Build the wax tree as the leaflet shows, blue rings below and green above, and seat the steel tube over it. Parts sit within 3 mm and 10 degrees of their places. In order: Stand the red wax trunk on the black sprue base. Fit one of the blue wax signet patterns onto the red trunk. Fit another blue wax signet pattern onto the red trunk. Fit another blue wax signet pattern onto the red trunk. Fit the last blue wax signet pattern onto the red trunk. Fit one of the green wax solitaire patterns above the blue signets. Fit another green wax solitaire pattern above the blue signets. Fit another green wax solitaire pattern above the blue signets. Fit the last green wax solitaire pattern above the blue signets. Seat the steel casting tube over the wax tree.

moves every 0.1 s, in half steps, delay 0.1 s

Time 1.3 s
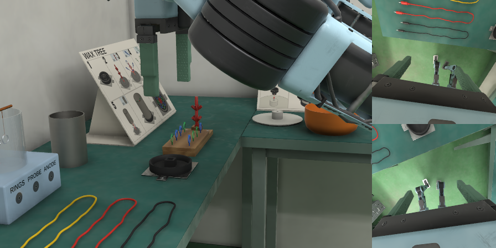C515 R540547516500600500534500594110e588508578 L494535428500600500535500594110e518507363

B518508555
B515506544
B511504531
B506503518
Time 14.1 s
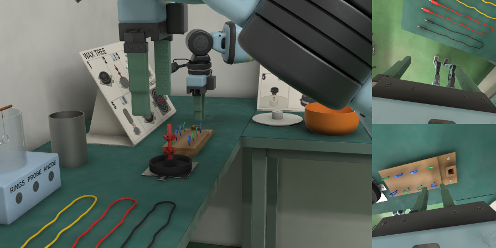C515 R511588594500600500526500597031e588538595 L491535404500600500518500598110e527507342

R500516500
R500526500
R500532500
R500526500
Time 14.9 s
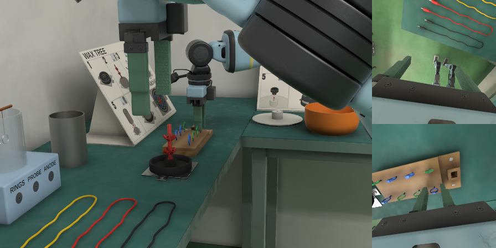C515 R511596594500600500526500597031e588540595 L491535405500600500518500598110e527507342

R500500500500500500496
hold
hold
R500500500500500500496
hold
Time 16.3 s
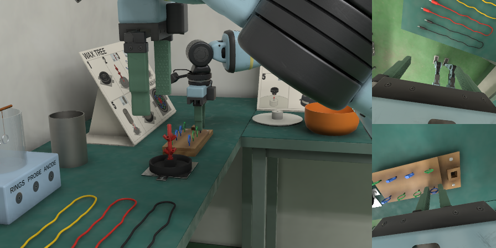C515 R511596594500600500526500597021e588540595 L491535404500600500518500598110e527507342

R498466494499498503500
R496454484499492507500
R494450466498484516500
R492454445497478523500
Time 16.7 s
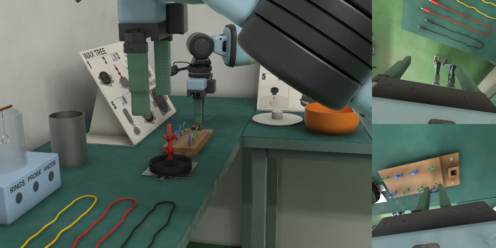C515 R511588591496600499521502598021e590539596 L491535405500600500518500598110e527507342

R487466427493470531500
R484478416493466535500
R485490411491464536500e535502505
R484496409492462538500
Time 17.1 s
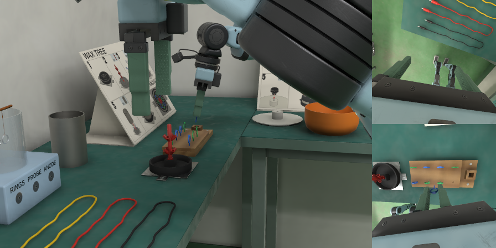C515 R508581577476597494501507600021e595539597 L491535404500600500518500598110e527507342

R482500410492462538500
R481506408492462538500
R480510411492464538500
R481514413493466535500
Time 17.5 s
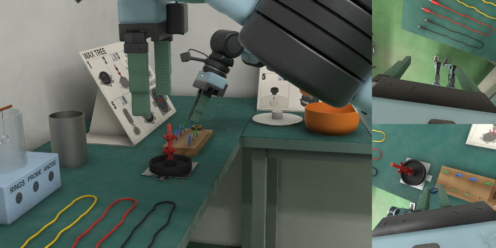C515 R504581555452584476467508594021e601541597 L491535404500600500518500598110e527507342

R480516426494474528500
R481518443495480519500
R485516463496486512500
R490512482499492507500
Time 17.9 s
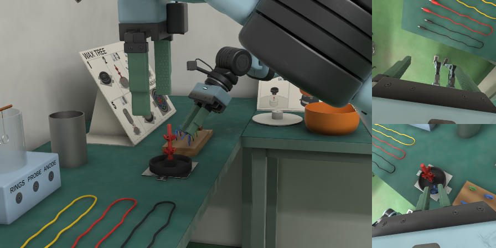C515 R501584541443574464451504587021e599543597 L491535404500600500518500598110e527506342

R495506493
hold
hold
hold
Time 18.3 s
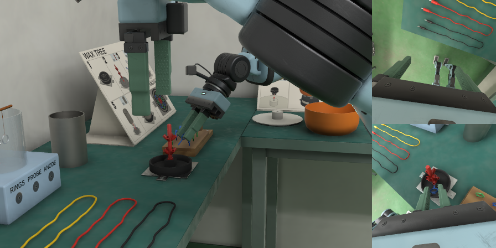C515 R499586539442572462448503585021e598544597 L491535404500600500518500598110e527506342

R499502498501502502500
R497504497
R494506496501500502500e494496500
R491508495502500504500e491496499
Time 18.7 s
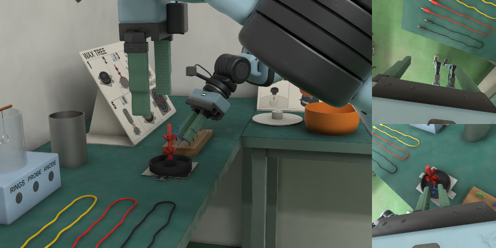C515 R499586539441571463448502586021e598544597 L491535404500600500518500598110e527506342

R491508495e488498498
R491510495
R491508495
R494510496
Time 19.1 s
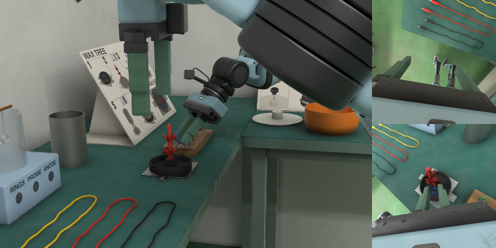C515 R496588537440571463448501586021e595543597 L491535405500600500518500598110e527507342

R494508496
R495506498
hold
hold
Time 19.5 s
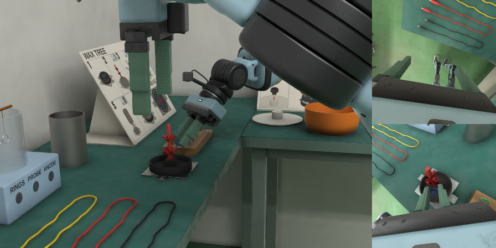C515 R496589537440571463448501586021e594544597 L491535405500600500518500598110e527507342

R497506499499500498510
hold
hold
hold
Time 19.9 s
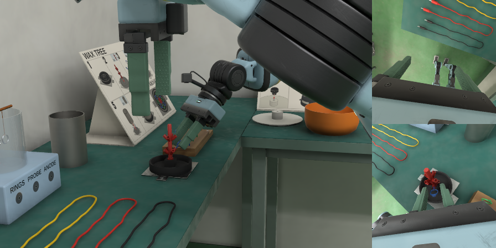C515 R495590537440571463448501586031e594544597 L491535404500600500518500598110e527507342

R501498502
R507494506500502500500
R512486514500504500500
R519478535501514497500
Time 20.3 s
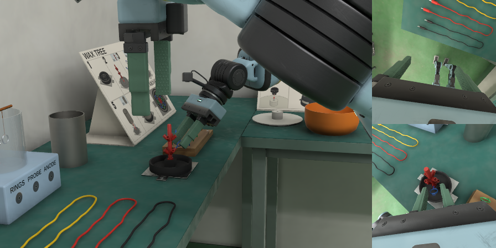C515 R497588538440571464450501586031e596544597 L491535404500600500518500598110e527507342

R525474559502524495500
R521478578501534493500
R513484590501542491500
R505488595502548490500
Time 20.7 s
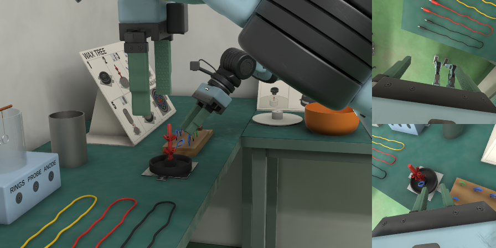C515 R501583554436574480472502596031e605543598 L491535404500600500518500598110e527507342

R501494597502550488500
R499500598502550488500
R500508593502546490500
R498514583503540492500
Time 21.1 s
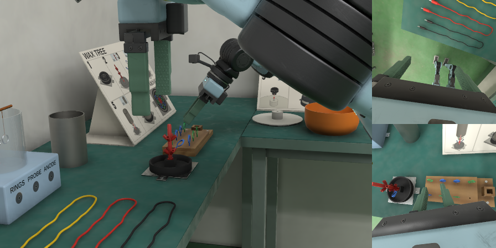C515 R501583573439579501505502600031e607543598 L491535404500600500518500598110e527507342

R499520570503532492500
R500522541502520495500
R499516518501510497500
R500508506
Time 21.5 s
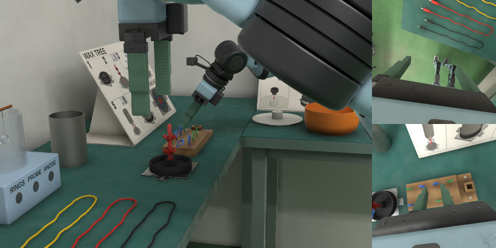C515 R501587585444582515526500597031e605543598 L491535405500600500518500598110e527507342

R501502502500502500500
hold
hold
R494508502
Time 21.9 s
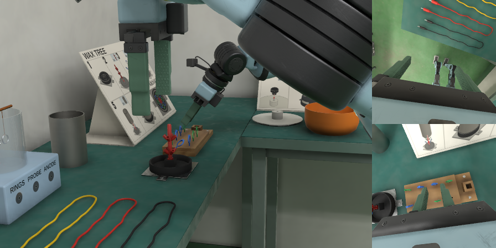C515 R501588586444582515527500596031e605543598 L491535405500600500518500598110e527507342

R486516504
R481524506
R479528507500502500500e478498500
R483526505e480496500
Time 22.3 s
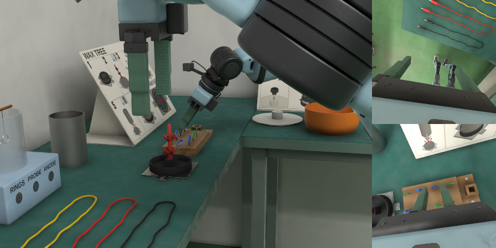C515 R497593587445582515527500596031e602544597 L491535405500600500518500598110e527507342

R488516503
R494508502
hold
hold
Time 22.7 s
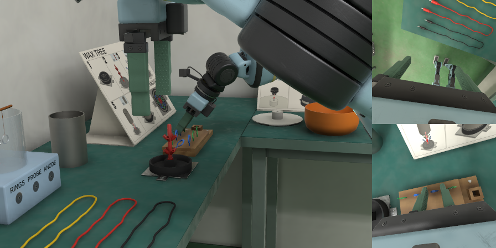C515 R495595587445582516528500596031e600544597 L491535405500600500518500598110e527507342

R502500499500500500496
hold
R500500500500500500496
hold
R500500500500500500496
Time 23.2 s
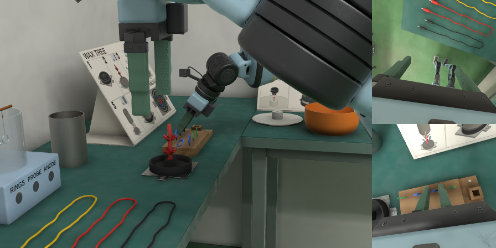C515 R496595587445582516528500596023e600544597 L491535404500600500518500598110e527507342

hold
hold
hold
R500494500500500500496
R500484500
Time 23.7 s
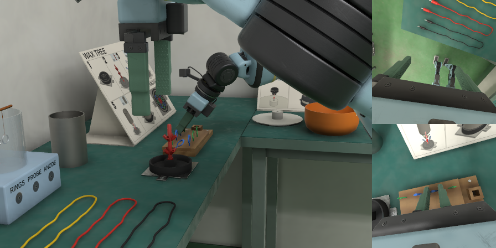C515 R496594587445582516528500596021e600544597 L491535405500600500518500598110e527507342

R498468496497502497500
R495454489495508493500
R488448472488518486500
R484454452480528478500
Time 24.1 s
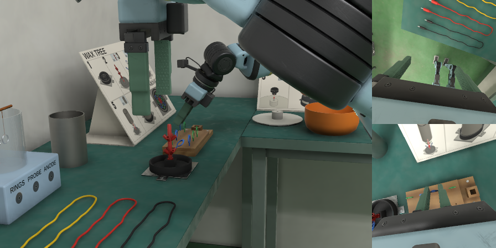C515 R495587585448584515532502595021e599542597 L491535405500600500518500598110e527507342

R479466435475536471500
R476478421471542467500e395470472
R475492413469546463500e393470462 Le500498500
R475502409467548462500e395482455
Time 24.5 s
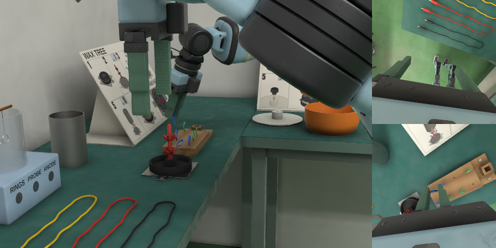C515 R491580570472596508559510580021e580537593 L491535405500600500518500598110e527507342

R479510409468544466500e410494455
R483514412472540468500e426498457
R488518425477532475500
R492520440482524482500
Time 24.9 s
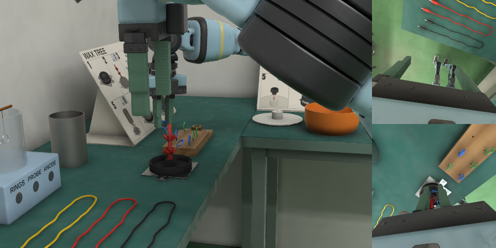C515 R486583549500599489585506553021e558535581 L491535404500600500518500598110e527507342

R497516462489514489500
R500512480496506495500
R501504491497502499500
R501502497
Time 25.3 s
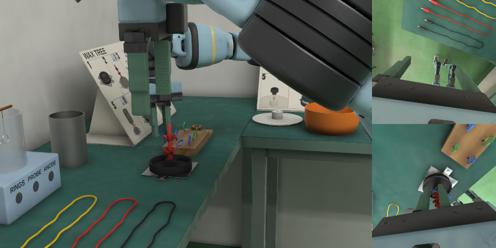C515 R486586543505599484588503547021e555537579 L491535405500600500518500598110e527507342

hold
hold
R501502497500502500500
R503506497498502501500
R504508494498502501500
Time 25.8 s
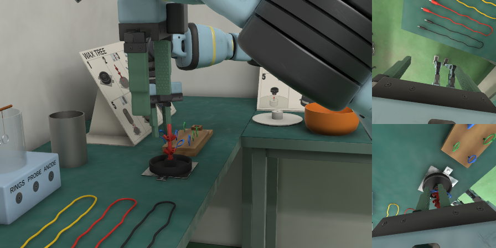C515 R486586543505598483589504546021e555537580 L491535404500600500518500598110e527507342

R504510494498502501500
R503510492
R505510491
R505508491
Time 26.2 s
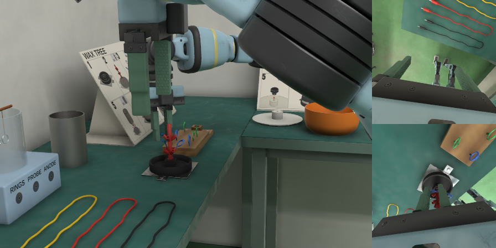C515 R487588541504598482589505545021e556538580 L491535405500600500518500598110e527507342

R504508494
R504508494
R502506495
hold
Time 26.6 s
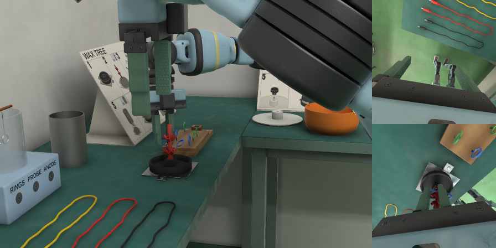C515 R488590540504598482589505545021e556539580 L491535405500600500518500598110e527507342

R501504497
hold
hold
R501504497500500500510
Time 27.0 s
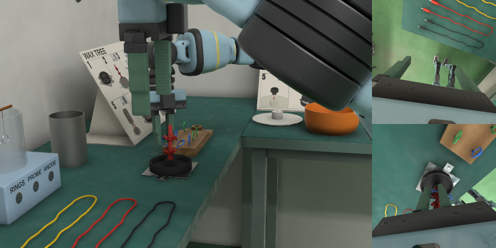C515 R488590540504598482589505545021e556539580 L491535405500600500518500598110e527507342

hold
hold
hold
R501494502500498500500
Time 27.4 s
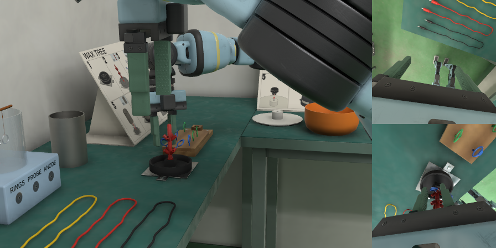C515 R488590540504598482589505545031e556539580 L491535404500600500518500598110e527507342

R500486504
R502476516501490502500
R509466533503474503500
R520464548509460505500
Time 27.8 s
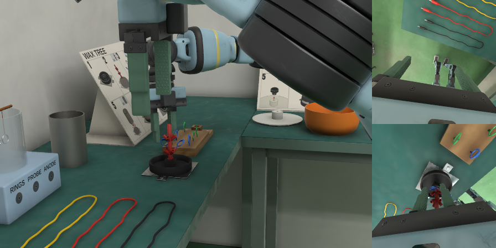C515 R488588541504598483587505548031e556538581 L491535404500600500518500598110e527507342

R530474557511448506500e533482521
R538490560511442506500
R544502560512438508500
R544514553512442508500
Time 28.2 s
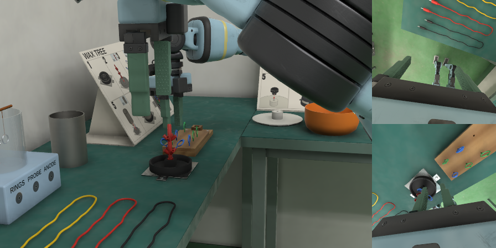C515 R494582553504600491564505577031e563535585 L491535404500600500518500598110e527507342

R537524543509450507500
R526526530508462503500
R513522516504478500500
R505512507503490501500
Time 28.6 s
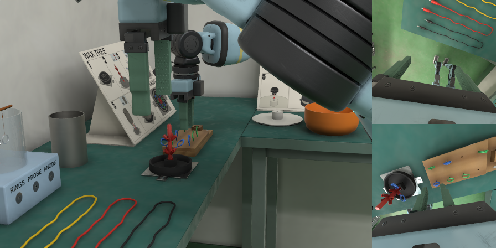C515 R502586563500600499530501595031e573538590 L491535405500600500518500598110e527507342

hold
R502502499
hold
R500500500
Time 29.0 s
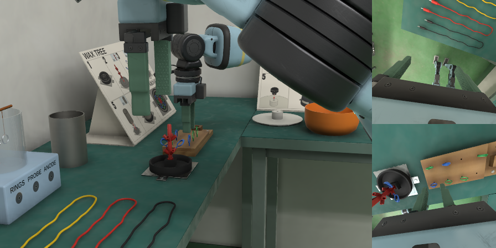C515 R503588564500600500526500597031e574539591 L491535404500600500518500598110e527507342

R500504500
R499510498
R500520500
R500530500
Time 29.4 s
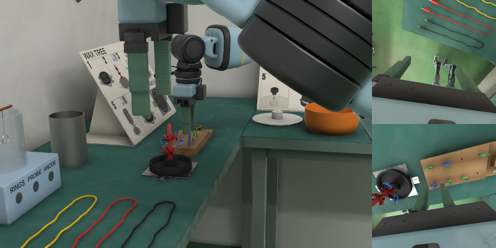C515 R503589563500600500526500597031e574539591 L491535404500600500518500598110e527507342

R500532500e500504500
R500524500
R500512500
R502506499
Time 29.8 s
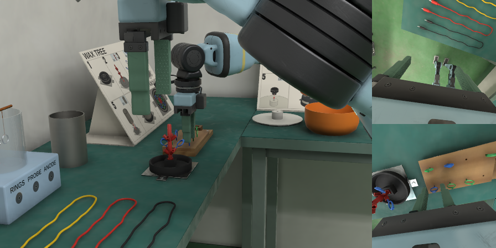C515 R503595563500600500526500596031e574541591 L491535405500600500518500598110e527507342

hold
R500500500500500500496
hold
R500500500499500498496
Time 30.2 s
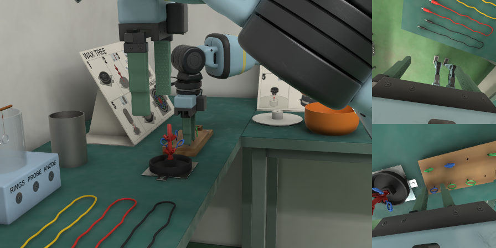C515 R503596563500600500526500596027e575541591 L491535404500600500518500598110e527507342

hold
R500500500500500500496
hold
R500500500500500500496
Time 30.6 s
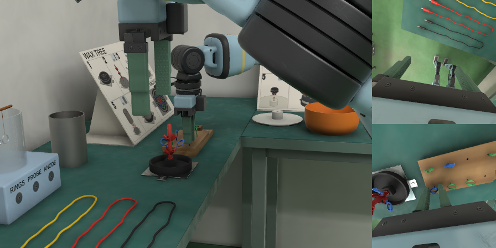C515 R503596563500600500526500596021e574541591 L491535404500600500518500598110e527507342

hold
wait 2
R500492500
R499482498
R500466494502504504500
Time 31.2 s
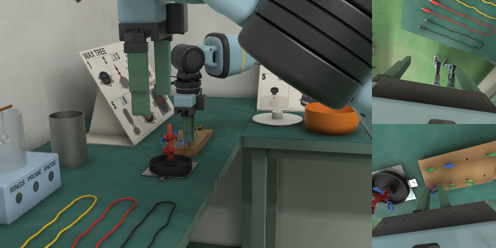C515 R503594563500600500526500596021e574541591 L491535405500600500518500598110e527507342

R498450484506508508500
R498442464511518517500
R495442441516528524500
R494452422522536532500e472472484
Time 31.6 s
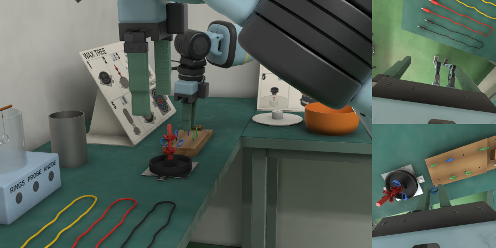C515 R503584558491599507536497593021e574538591 L491535405500600500518500598110e527507342

R495466409526542537500e452470474
R493480405527544539500e428474458
R492490408526544537500e411476442
R487506417524542536500e403472423
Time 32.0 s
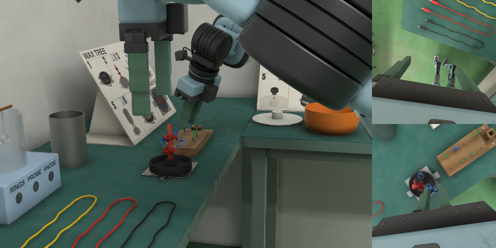C515 R501577538471590532565494576021e564532585 L491535404500600500518500598110e527507342

R482522430523538534500e407466411
R479534455519532529500e428470421
R480538482513524521500e455482443
R485530500507514512500e476492469
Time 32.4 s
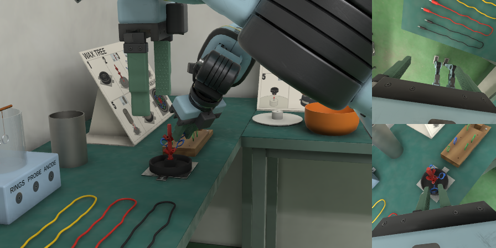C515 R497584525463574556584501554021e543525565 L491536404500600500518500598110e527507342

R490514508503506507500e493494488
Re501492497
hold
hold
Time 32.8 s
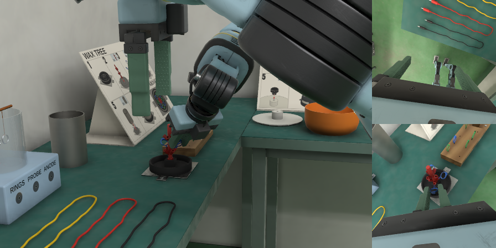C515 R496586526462572558585503552021e542523563 L491535405500600500518500598110e527507342

R500500500
hold
R499504503
R498506505
R496508506
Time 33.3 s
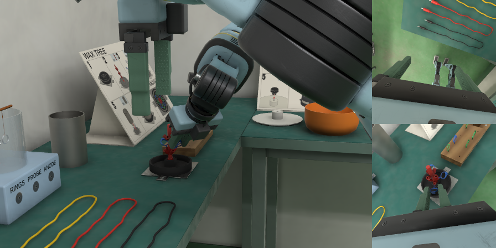C515 R496586526462572558585503552021e542523563 L491535404500600500518500598110e527507342

R495510509499498503500
R495510509
R495510509
R496510506
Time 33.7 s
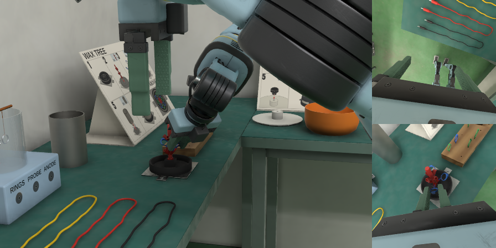C515 R495588528461572557585505553021e543525565 L491535405500600500518500598110e527507342

R496510506
R496508506
R496504506
R498504505
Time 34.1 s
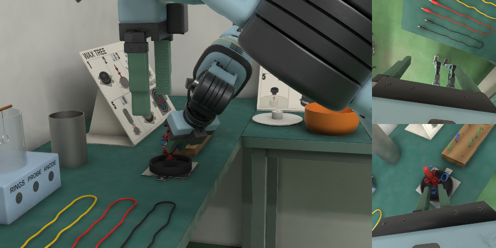C515 R494590529460572557585505553021e543526565 L491535404500600500518500598110e527507342

hold
hold
R500506504500502500510
hold
R499504503
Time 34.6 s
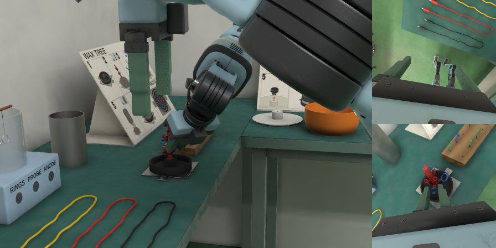C515 R494590529460572557585505553023e543526565 L491535404500600500518500598110e527507342

hold
R503494497
R506490493499498498500
R515480494499494498500
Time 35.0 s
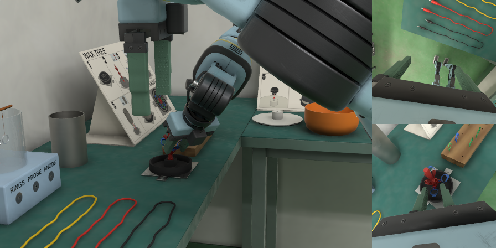C515 R494590529461572557585505552031e543526565 L491535404500600500518500598110e527507342

R526466500499490498500
R533460517498484496500
R533462543498476494500e570478558
R527472565498472494500
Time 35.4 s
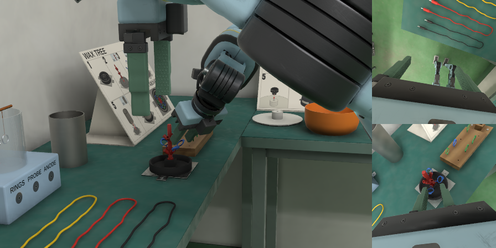C515 R500582531457574552579503561031e553521574 L491535404500600500518500598110e527507342

R520480578497468493500
R513486583497466493500
R509490585497464493500
R505498585499464492500
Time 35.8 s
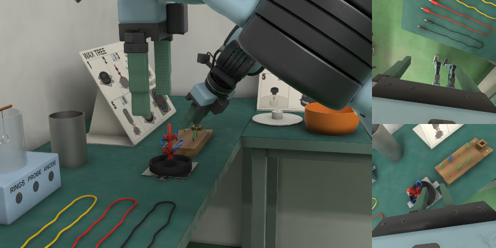C515 R504578549449577539562501578031e579527591 L491535405500600500518500598110e527507342

R502506588499464492500
R493514583498466494500
R486524575498470494500
R482532562500476494500
